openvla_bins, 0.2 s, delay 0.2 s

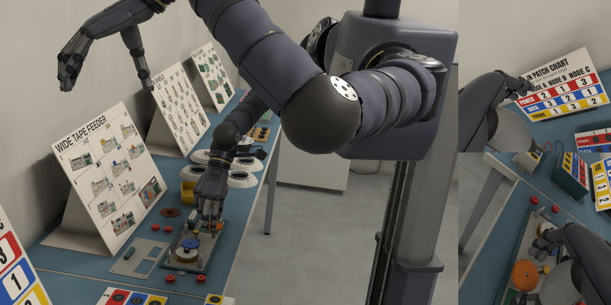R -38 175 1372, -8 93 35, -29 31 -91, 51, tips 15 14 124, 24 80 126, 6 80 125, -10 40 65, -22 39 59. L -183 -106 814, -7 93 35, 99 3 12, 96, tips 15 12 123, 21 -106 124, 4 -106 125, -13 -107 122, -28 -104 102. Base. Camera 699, 7 -93 -35

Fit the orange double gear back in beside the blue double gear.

128 130 129 128 127 128 135 128 128 128 128 128 128 128 128 128 128 128 128 128 128 128 128 128 128 128 128 128 255 128 128 128 128 128 128 128 128 128 128 128 128 128 128 128 128 128 128
